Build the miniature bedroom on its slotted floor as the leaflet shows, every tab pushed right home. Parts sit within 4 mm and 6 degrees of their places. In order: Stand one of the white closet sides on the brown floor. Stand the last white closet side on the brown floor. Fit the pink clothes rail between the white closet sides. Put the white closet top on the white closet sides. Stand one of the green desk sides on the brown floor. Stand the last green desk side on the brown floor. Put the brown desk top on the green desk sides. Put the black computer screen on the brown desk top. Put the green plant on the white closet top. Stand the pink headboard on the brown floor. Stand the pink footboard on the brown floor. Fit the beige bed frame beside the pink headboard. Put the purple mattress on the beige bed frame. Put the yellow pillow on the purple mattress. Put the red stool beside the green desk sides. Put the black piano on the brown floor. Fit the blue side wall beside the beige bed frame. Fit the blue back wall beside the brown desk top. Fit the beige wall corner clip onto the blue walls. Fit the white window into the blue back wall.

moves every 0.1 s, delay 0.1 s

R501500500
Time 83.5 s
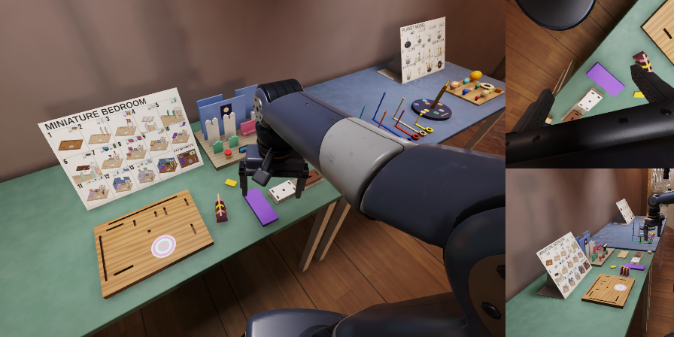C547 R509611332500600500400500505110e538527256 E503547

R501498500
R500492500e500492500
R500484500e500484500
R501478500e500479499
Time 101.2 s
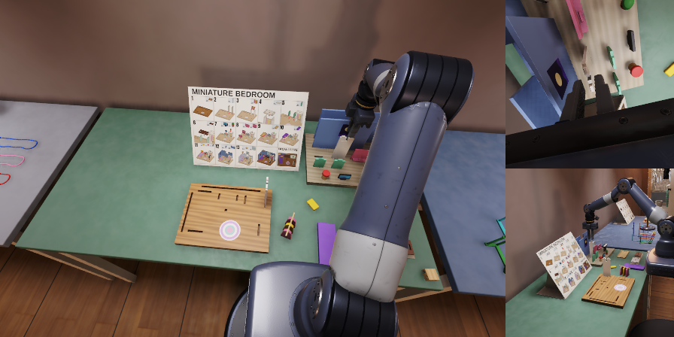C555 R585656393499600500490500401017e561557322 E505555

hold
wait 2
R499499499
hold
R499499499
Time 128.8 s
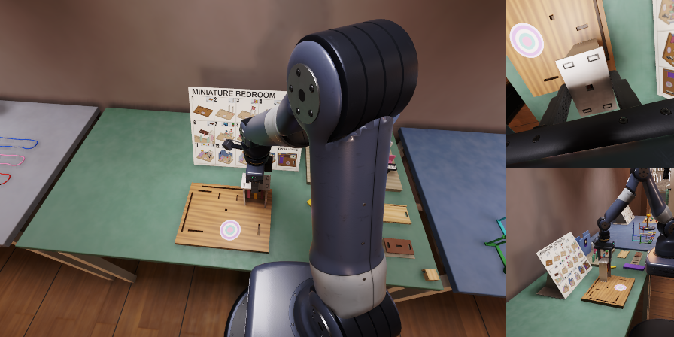C555 R500662347500600500510500600055e521536298 E505555

R501501499500500500510
R501500499500500500509
hold
R500498500
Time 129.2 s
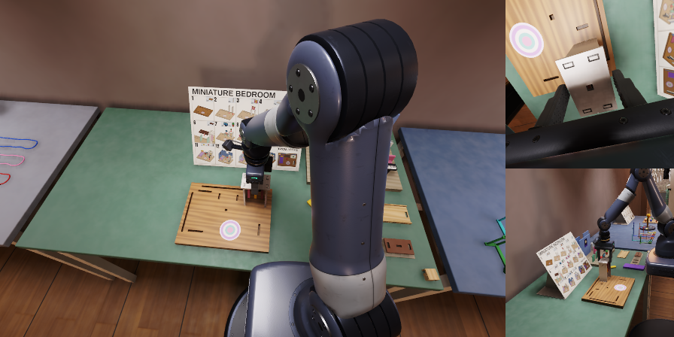C555 R501662347500600500510500600064e521536298 E505555

R500497500
R501494499
R501487499
R502480500
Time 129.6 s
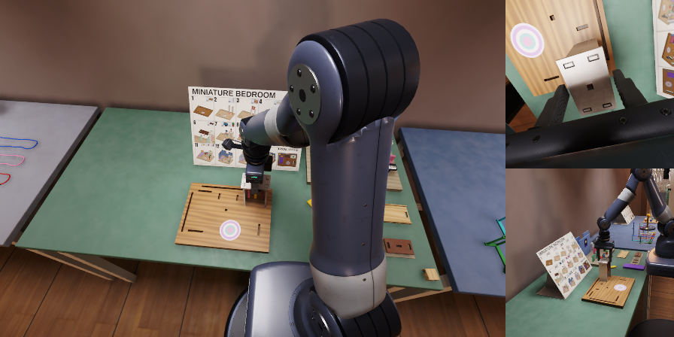C555 R501661346500600499510501600064e522535296 E505555

R506479502500496500500
R512483505500491499500
R522490511500483497500
R533497517501476496500
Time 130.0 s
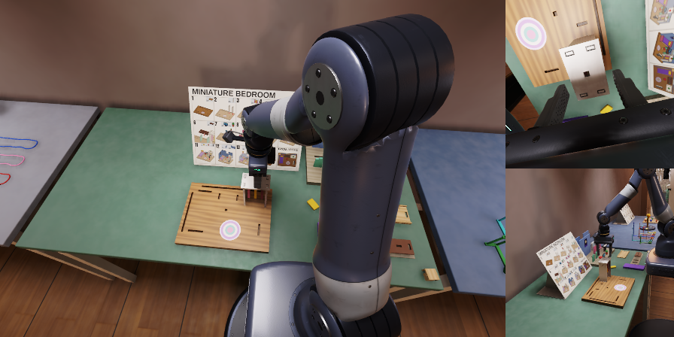C555 R504653349501600500500500600064e526533293 E505555

R541505523501471495500
R546510526502467494500
R547513528503466495500
R549515529503466495500
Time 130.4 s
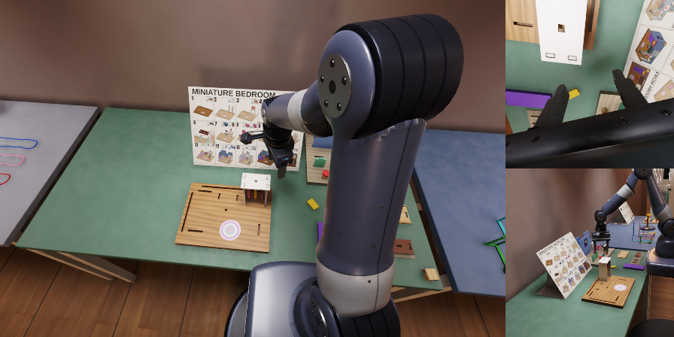C555 R522655359507600504456500590064e531536300 E505555

R549517530504467495500
R548518531505467495500
R548519531505467496500
R546520530505467497500
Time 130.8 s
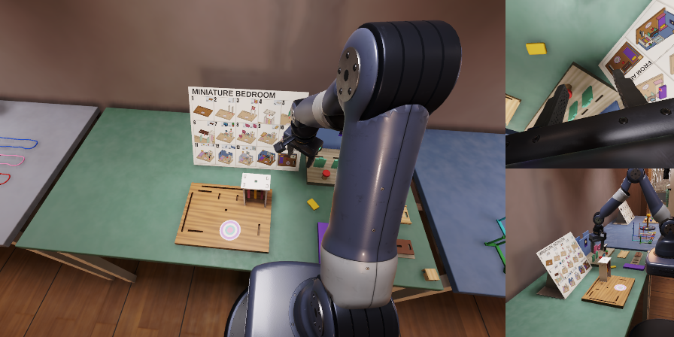C555 R546664374509598515414500552064e540541310 E505555

R541519525505470498500
R535518520505475498500
R526515512504482499500
R517512505503488500500
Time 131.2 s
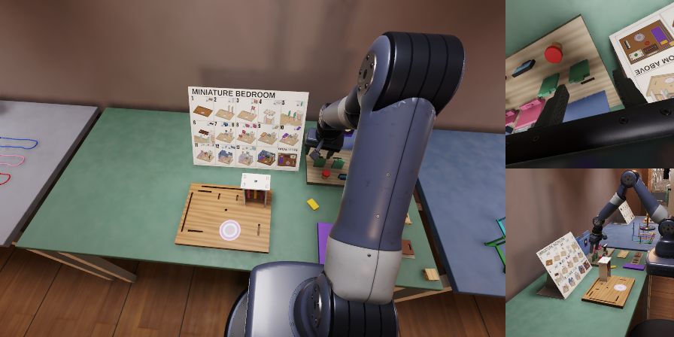C555 R560672382504597523402499519064e550548317 E505555

R508506501502493500500
hold
hold
hold
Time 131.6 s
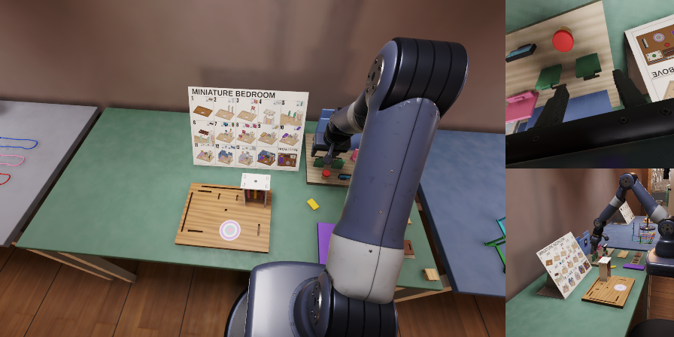C555 R563674383502597525401499510064e552549318 E505555

hold
hold
R499499499
hold
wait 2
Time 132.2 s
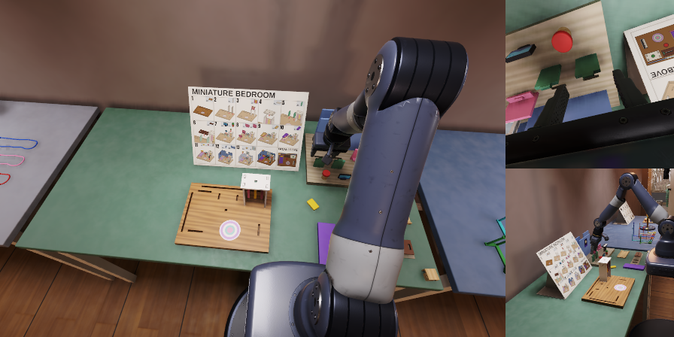C555 R563674383502597525401499510064e552549318 E505555

R500508500500500500487
R501517500
R501521499
R501518499
R500515499
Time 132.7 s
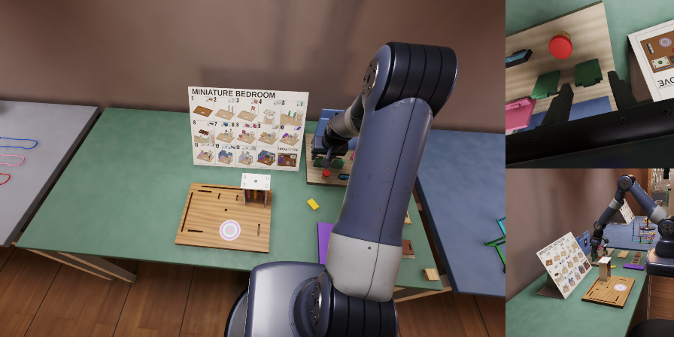C555 R563681383502597525401499510051e553554322 E505555

R500511499
R500506498
hold
hold
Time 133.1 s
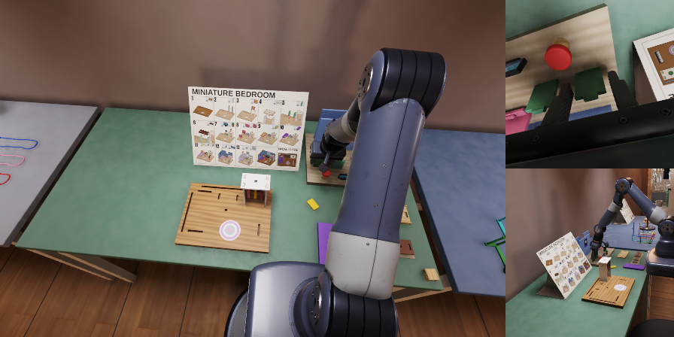C555 R563685383502597525401499510051e553556324 E505555

hold
R500499500500500499460
R500499500500500499460
R500499499500500500460
hold
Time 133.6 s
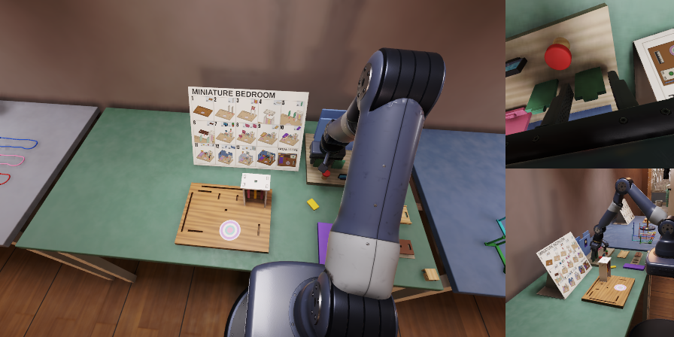C555 R563685383503597525401500510051e553556324 E505555

hold
R500500499500500500460
R500500499500500500460
hold
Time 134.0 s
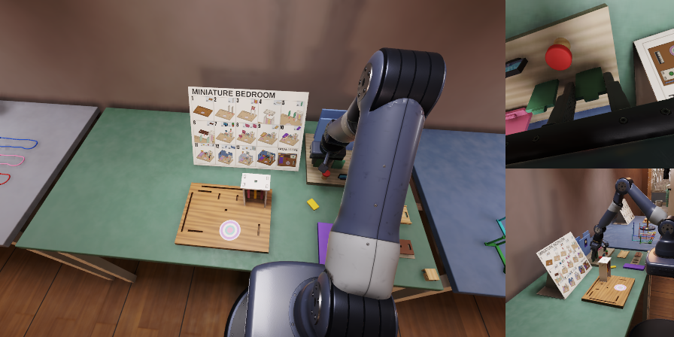C555 R563685383503597525401500510039e553556324 E505555

R500497499
R500492499
R500486499
R500482499
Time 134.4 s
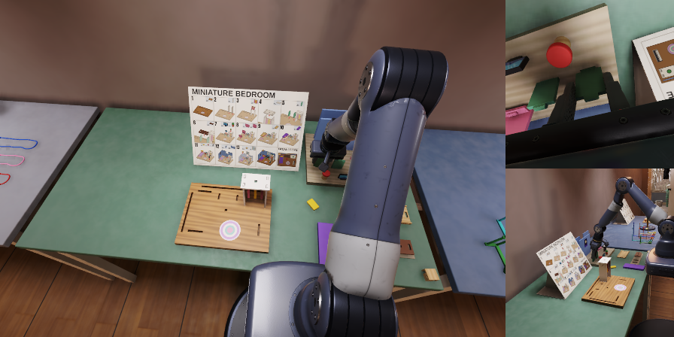C555 R563682383502597525401500510039e552554322 E505555

R500485499
R501492500
hold
hold
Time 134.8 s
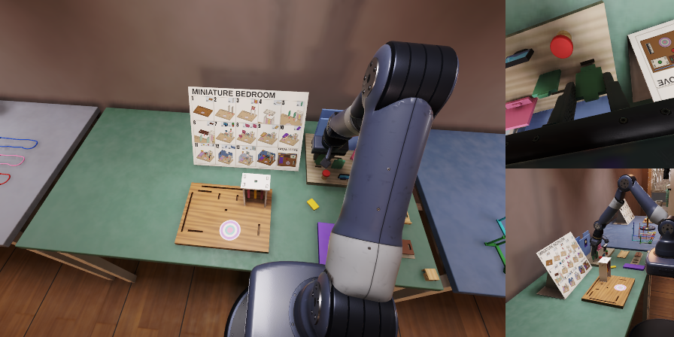C555 R563678383502597525401500510039e552552320 E505555

hold
R496489499501502500500
R490476499501505500500
R482463498500509500500
R474454497499514500500
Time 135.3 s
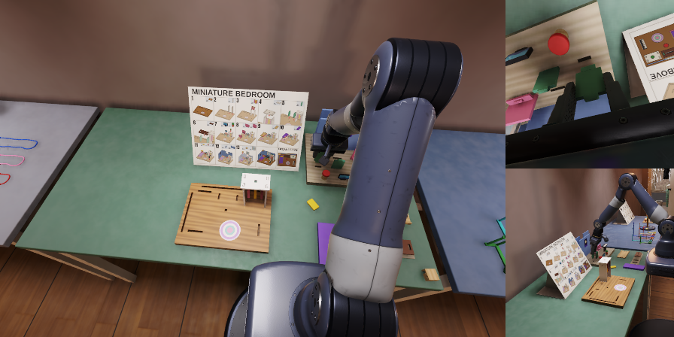C555 R560672383504597526401500516039e548546315 E505555

R469450495500517500500
R467449494500518500500
R465451492500519500500
R464452490500520500500
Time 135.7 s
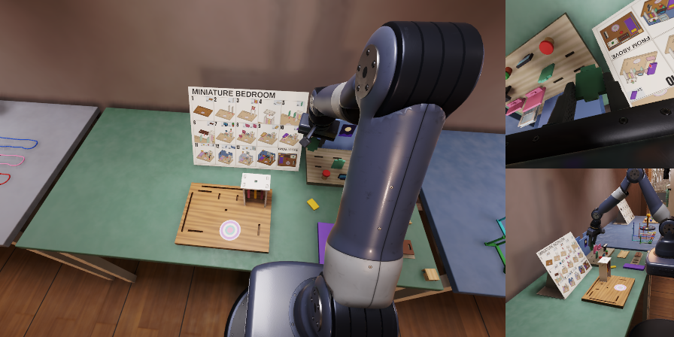C555 R546650382510597524408500540039e539536302 E505555

R462454488500521501500
R460457487500523501500
R458460484499525500500
R455464481499526500500
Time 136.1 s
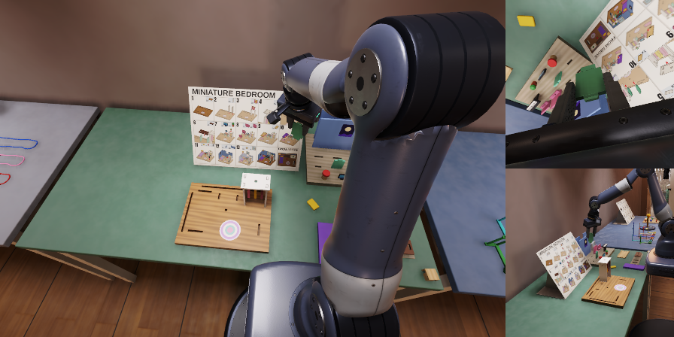C555 R529630376518597519427500568039e532531291 E505555

R452470477500528501500
R451479474500529501500
R453492473500529501500
R457506473499527501500
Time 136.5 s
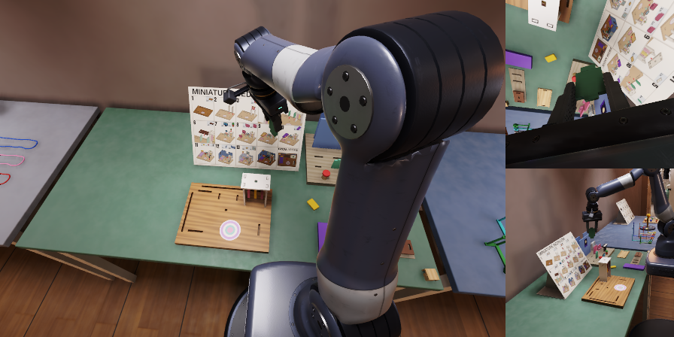C555 R508619366524597510461500592039e525531287 E505555

R461521473499525501500
R466534475500522500500
R473545478500517500500
R480553482500513501500
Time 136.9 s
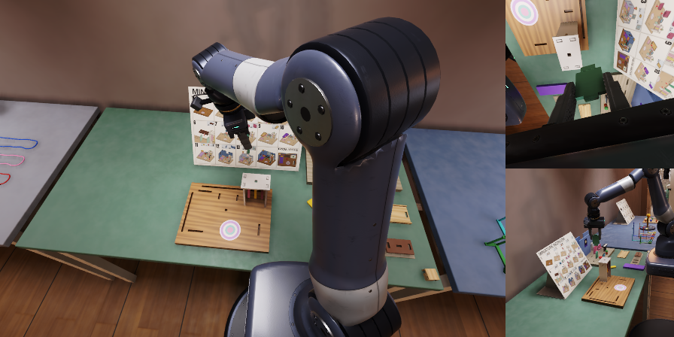C555 R491630355526596501495500600039e516534292 E505555

R486557487500510501500
R490559490500507501500
R494559494500504501500
R497557496500502501500
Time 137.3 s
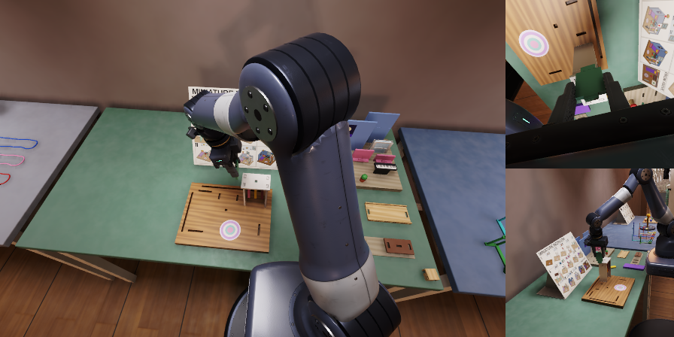C555 R485655350526597497509501600039e506543301 E505555

R499550497
R500540498
R501525499
R501513500
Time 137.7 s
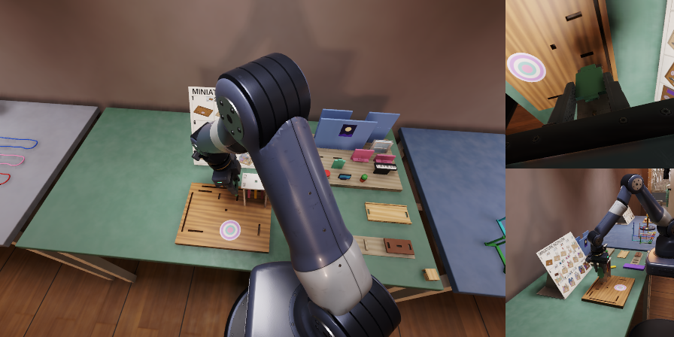C555 R484676349526597496510501599039e500552309 E505555

R501509500
R501508499
R501504499
hold
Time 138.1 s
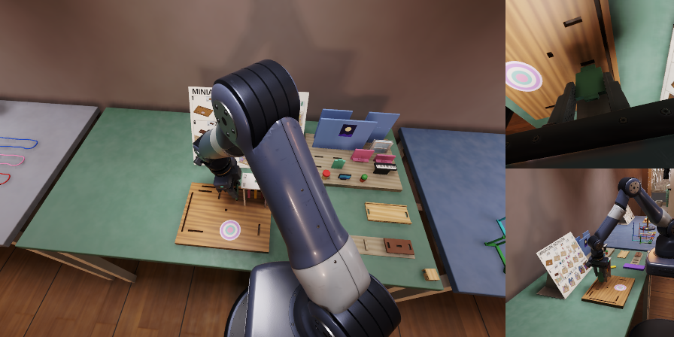C555 R484680349525597497510501599039e499554310 E505555

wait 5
R502499500
hold
hold
R500500499
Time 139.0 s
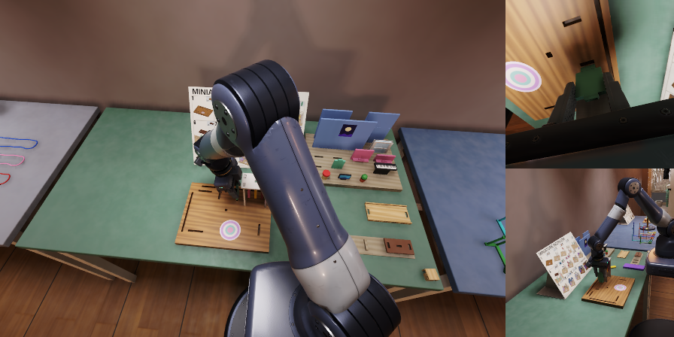C555 R485680349525597497510501599039e500554310 E505555

R500501499
R500504499
R500506499
R500506499
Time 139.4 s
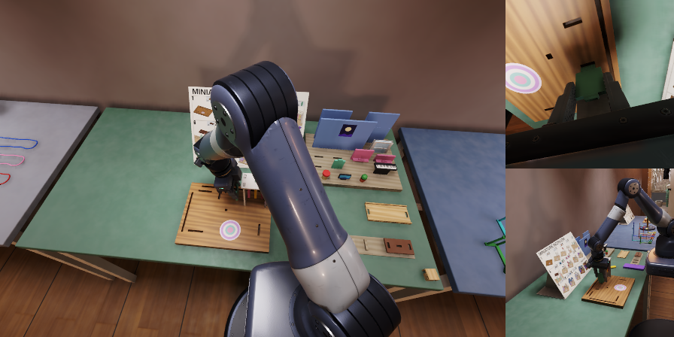C555 R484682349525597497510501599039e499555311 E505555

R500505500
R500506500
R501506499
R501506499
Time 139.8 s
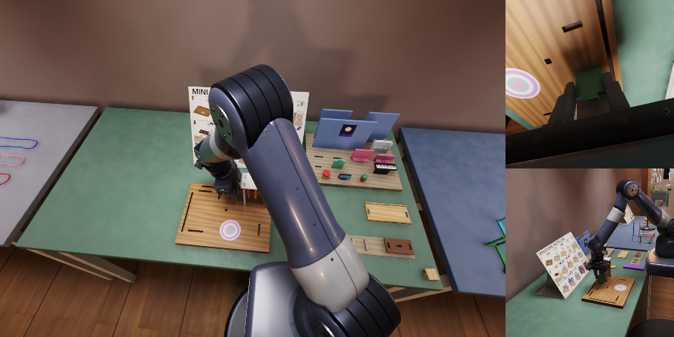C555 R484685349525597497510501599039e498557312 E505555

R501504499
hold
hold
R501501500500500500510
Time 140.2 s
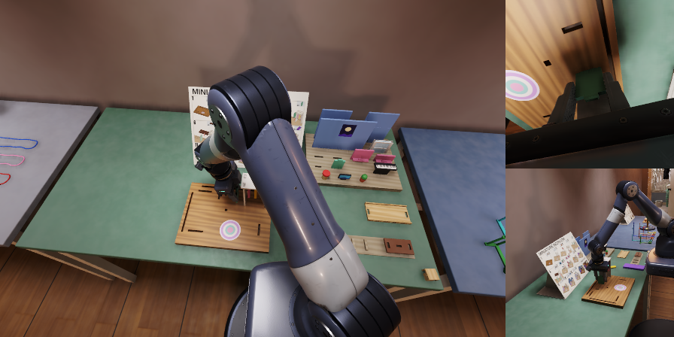C555 R484685349526597497510500599039e497557313 E505555

R501500500500500500509
hold
R501498499
R500496499
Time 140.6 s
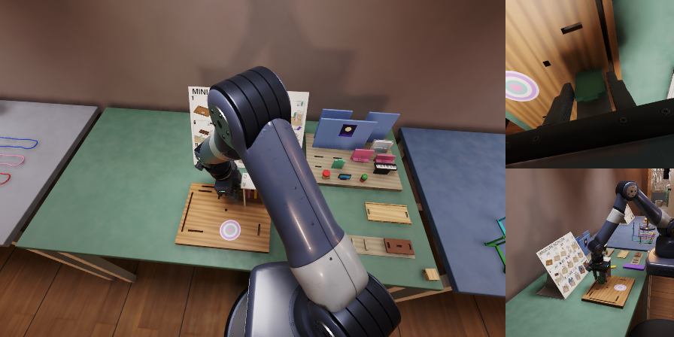C555 R484685349526597497510501599048e497558313 E505555

R500494499
R501489499
R501481499
R501466500
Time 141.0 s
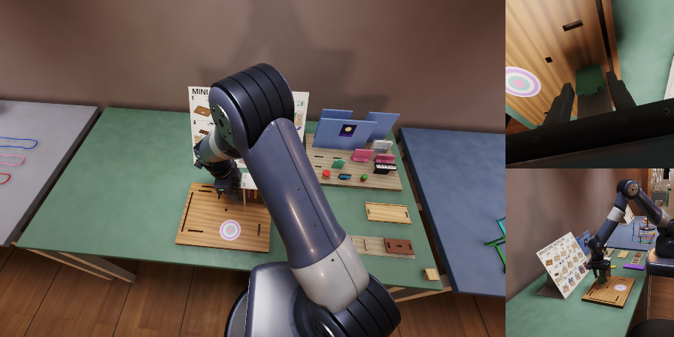C555 R484680349526597497510500599048e499554310 E505555

R502452500
R505444500500500501500
R509441501
R516445504500500501500
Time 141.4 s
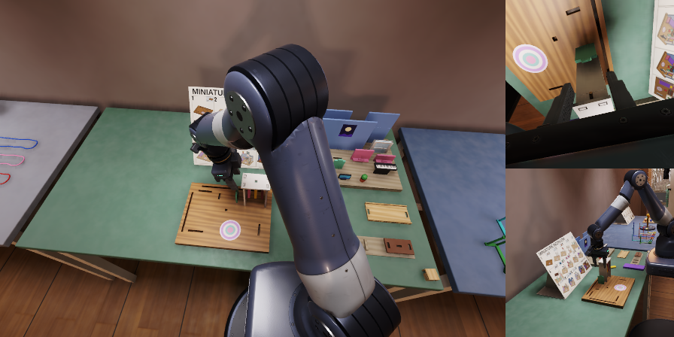C555 R486657350524597497510500600048e508542300 E505555

R524453508500501502500
R534464512500501503500
R543474514500500503500
R550486516500500504500
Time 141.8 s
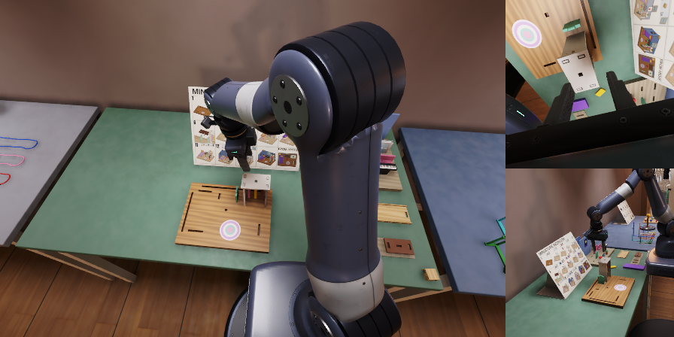C555 R500641354520598497511501599048e520534294 E505555

R554497518501500504500
R558506519501500504500
R557512518501500504500
R556517518501500504500
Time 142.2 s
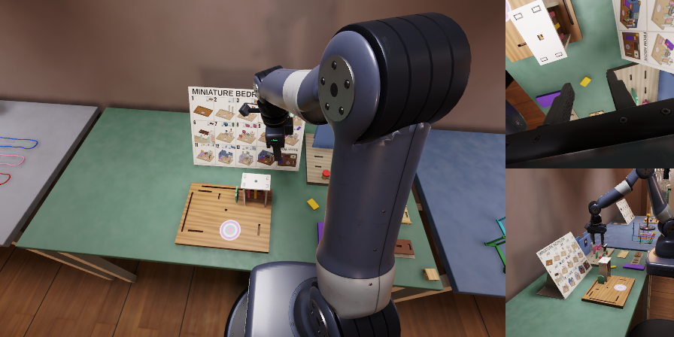C555 R524642363513599498511500599048e531534296 E505555

R554520518501500504500
R553523518501500503500
R552525517501499503500
R551528516500499503500
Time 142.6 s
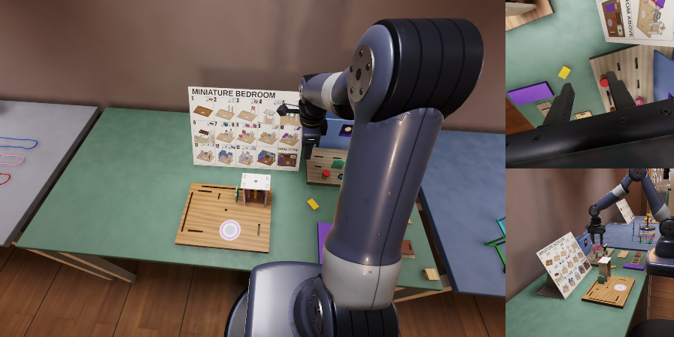C555 R547652371507600499510500599048e541539306 E505555

R550529516500500503500
R549531516501500503500
R547531515501500502500
R541528514501500502500
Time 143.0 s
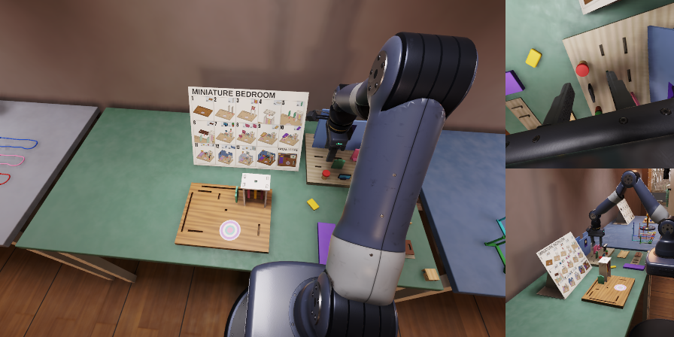C555 R569666378502600499510501600048e553549317 E505555

R533524512501500502500
R523517508501500501500
R514511504501500501500
R507505502
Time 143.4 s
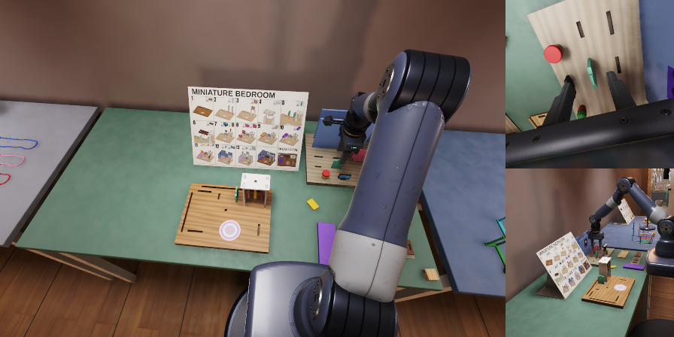C555 R580674381499600500510500600048e561557322 E505555

hold
hold
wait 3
R499499499
hold
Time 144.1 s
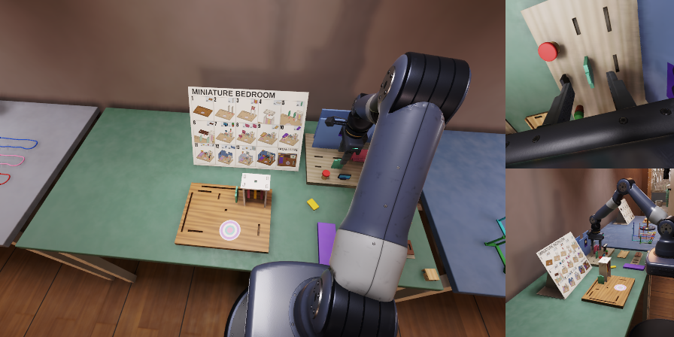C555 R580675382499600500510500600048e561557323 E505555

R499499499
hold
hold
R500508499500500500469
R500517499
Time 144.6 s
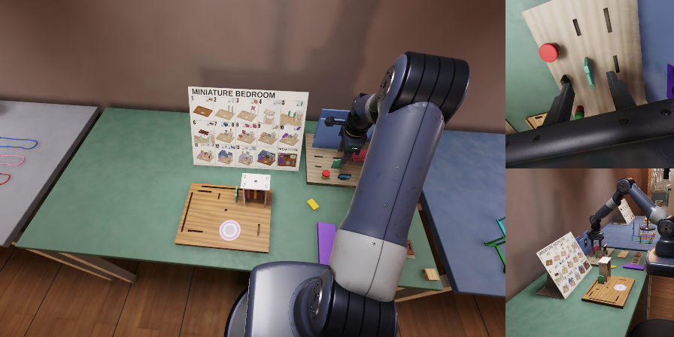C555 R580675382499600500510500600048e561558323 E505555

R500520499
R500518499
R500514499
R500510499
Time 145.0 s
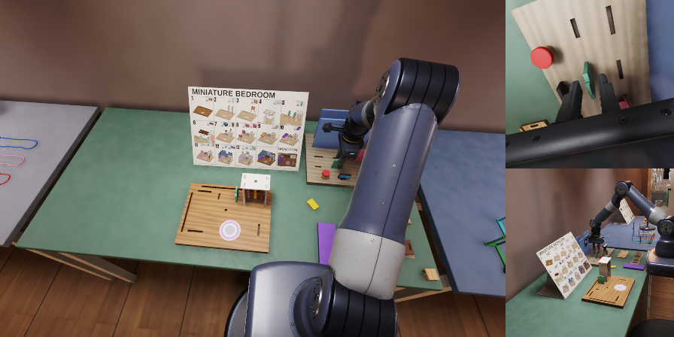C555 R580684382499600500510500599017e562563327 E505555

R500505499
hold
hold
hold
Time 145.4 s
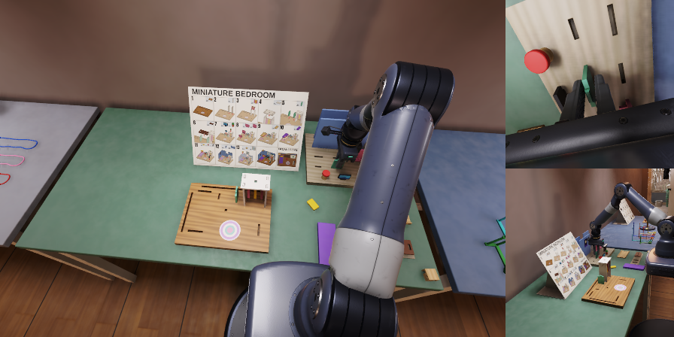C555 R580686382499600500510500599017e563564327 E505555

R500499499500500500483
hold
hold
hold
hold
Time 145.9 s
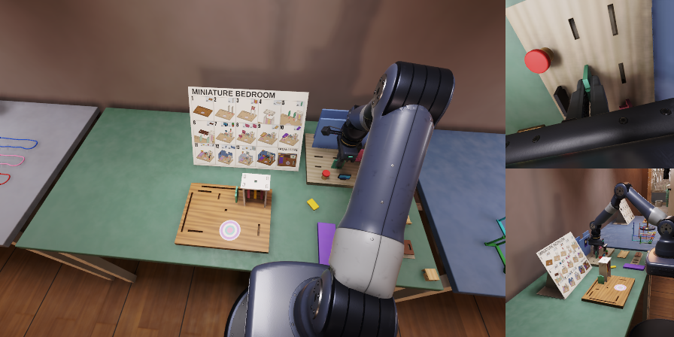C555 R580686382499600500510500599005e563564327 E505555

hold
R500496499
R500491499
R500486499
R501483499
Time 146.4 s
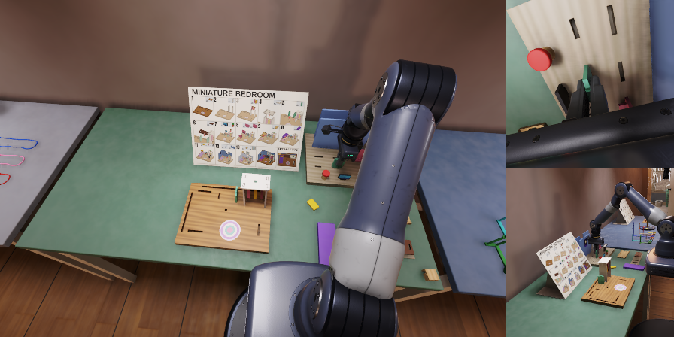C555 R580683382499600500510500599005e562562326 E505555

R500485499
R500493499
R500498499
hold
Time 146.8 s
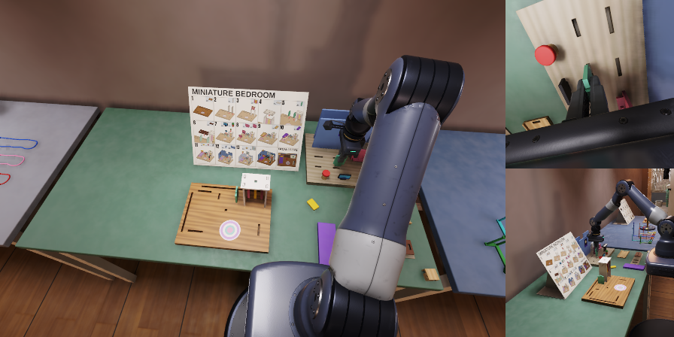C555 R580679382499600500510500600005e562560324 E505555

hold
R497491498500499500500
R491481496500497500500
R478471494500493500500
R465465494500488500500
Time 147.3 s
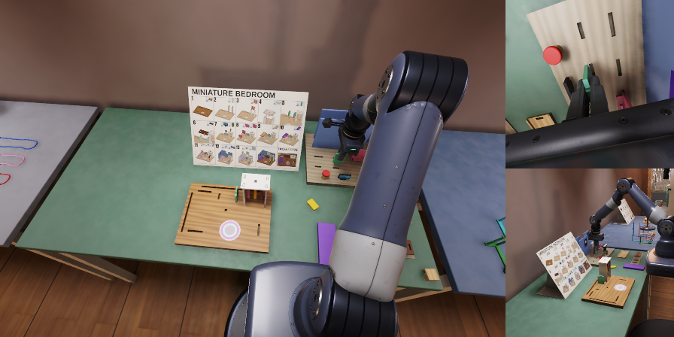C555 R573670380500600500502500600005e558554321 E505555

R454466498500484500500
R448470500500483500500
R445476502500482500500
R443481503500481501500
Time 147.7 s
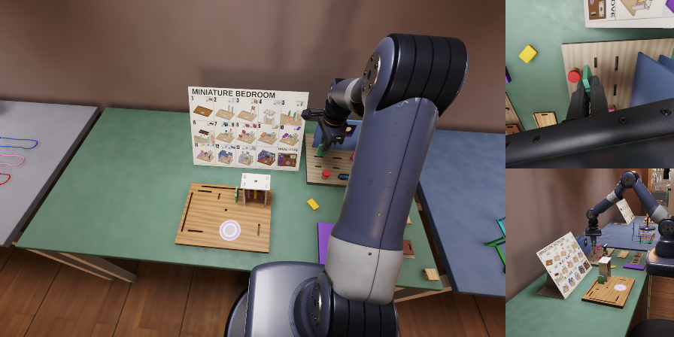C555 R553659381500600500479500598005e546546315 E505555

R441487502499480501500
R441491501500479501500
R440496498500479501500
R440501495500479501500
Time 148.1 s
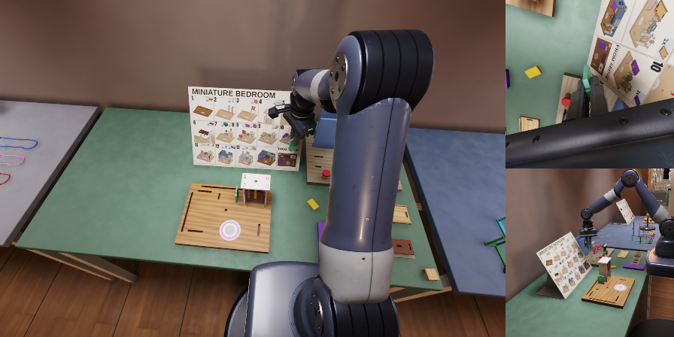C555 R527655381500600500450500587005e534545313 E505555

R440506491500478500500
R442510488500478500500
R445514483500479501500
R447517479500479501500
